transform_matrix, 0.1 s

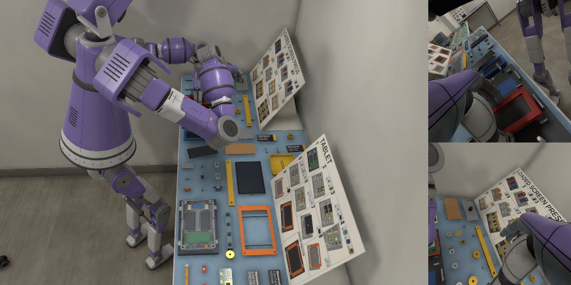R 432 -154 219, 0 0 -100, 100 0 0, 96, tips 15 -12 123, 21 106 124, 4 106 125, -13 107 122. L 429 13 48, 0 0 -100, 69 73 0, 53, tips 15 -12 124, 24 -81 125, 6 -81 125, -10 -43 56. Base. Camera -406 -934 1112, 48 48 -74, 71 -70 0
right matrix: 0.000 1.000 0.000 0.432 1.000 0.000 0.000 -0.154 0.000 0.000 -1.000 0.219; gripper: 0.096; thumb: 0.015 -0.012 0.123; index: 0.021 0.106 0.124; middle: 0.004 0.106 0.125; ring: -0.013 0.107 0.122
left matrix: -0.725 0.688 -0.001 0.429 0.688 0.725 -0.002 0.013 0.000 -0.002 -1.000 0.048; gripper: 0.053; thumb: 0.015 -0.012 0.124; index: 0.024 -0.081 0.125; middle: 0.006 -0.081 0.125; ring: -0.010 -0.043 0.056
base: 0.000 0.000 0.000

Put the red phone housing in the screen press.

left matrix: -0.727 0.686 0.000 0.430 0.686 0.727 -0.001 0.013 -0.001 -0.001 -1.000 0.047; gripper: 0.039; thumb: 0.017 -0.026 0.123; index: 0.023 -0.074 0.125; middle: 0.006 -0.074 0.124
